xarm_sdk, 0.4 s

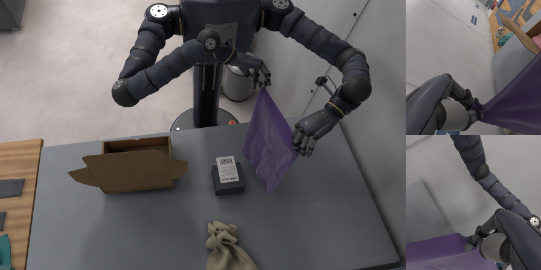R 393 67 430, 50 26 -82, -14 97 22, 0, tips 10 64 116, 21 44 123, 3 72 127, -13 67 122, -28 83 110. L 636 142 430, 37 -20 -91, -22 93 -30, 0, tips 19 -42 125, 23 -53 127, 7 -46 125, -13 -47 122, -28 -49 109. Base. Camera 986 -212 1196, -49 9 -87, 14 99 3
right.set_servo_cartesian([393.2, 66.7, 429.8, 165.1, 31.5, -179.7])
right.set_gripper_position(0)
right.move_thumb(10.3, 64.4, 116.1)
right.move_index(20.5, 44.4, 123.2)
right.move_middle(3.5, 71.8, 127.3)
right.move_ring(-12.7, 67.5, 121.5)
right.move_little(-27.9, 83.3, 109.6)
left.set_servo_cartesian([636.4, 141.6, 430.4, -161.8, 17.6, -161.1])
left.set_gripper_position(0)
left.move_thumb(18.9, -42.1, 125.0)
left.move_index(22.6, -53.3, 126.5)
left.move_middle(7.1, -45.6, 125.0)
left.move_ring(-12.6, -46.9, 121.8)
left.move_little(-27.7, -48.9, 109.2)
base.move(0.0, 0.0, 0.0)

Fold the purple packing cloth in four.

right.set_servo_cartesian([396.7, 60.0, 414.2, 164.9, 30.3, -180.5])
right.move_thumb(19.9, 79.3, 106.9)
right.move_index(18.8, 31.5, 116.9)
right.move_middle(4.1, 65.3, 125.0)
right.move_little(-27.9, 83.4, 109.6)
left.set_servo_cartesian([642.2, 128.0, 412.8, -162.7, 17.1, -162.3])
left.move_thumb(19.5, -77.2, 105.5)
left.move_index(19.2, -31.1, 116.2)
left.move_middle(4.8, -37.2, 120.0)
left.move_ring(-12.6, -47.4, 121.7)
left.move_little(-28.0, -49.0, 109.1)
